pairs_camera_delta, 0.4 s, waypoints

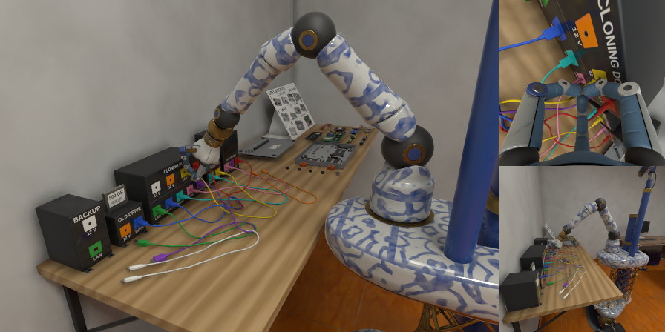R -183 29 1076, -48 69 55, -10 -66 74, 6, tips 0 -9 133, 9 6 132, -11 7 133. Base. Camera 494, -4 -94 -34

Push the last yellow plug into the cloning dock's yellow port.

position x=-4 y=+0 z=+4 grip=-2 thumb thumb_x=+0 thumb_y=+1 thumb_z=-1 index index_x=+0 index_y=+0 index_z=+0 middle middle_x=+1 middle_y=-2 middle_z=-1
